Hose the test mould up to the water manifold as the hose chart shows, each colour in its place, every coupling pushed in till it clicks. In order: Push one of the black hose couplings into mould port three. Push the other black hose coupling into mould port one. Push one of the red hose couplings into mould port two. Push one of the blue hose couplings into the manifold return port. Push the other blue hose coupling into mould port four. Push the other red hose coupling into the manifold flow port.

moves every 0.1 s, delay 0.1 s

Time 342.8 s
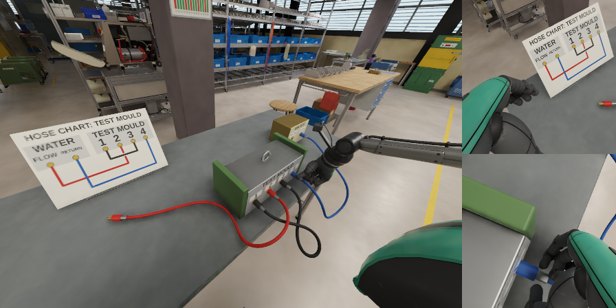C538 R571609351436577491563558551012t517527606i517566608m507543574r490540566l478540559e623529271 L378548263535592517543500410096t515512623i521394624m504394626r487394622l472395602e396537159

hold
L500500500500499500500
hold
hold
R501491498
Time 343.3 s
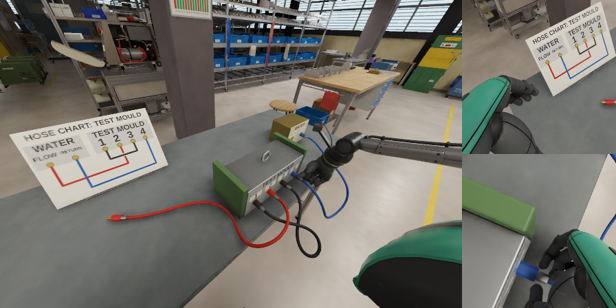C538 R571609351436577491563558551012t517527606i517566608m507543574r490540566l478540559e623529271 L377548263535592518544500410096t515512623i521394624m504394626r487394622l472395602e396537158

R503480497
R504465497
R503454497
R501447498
R500445499
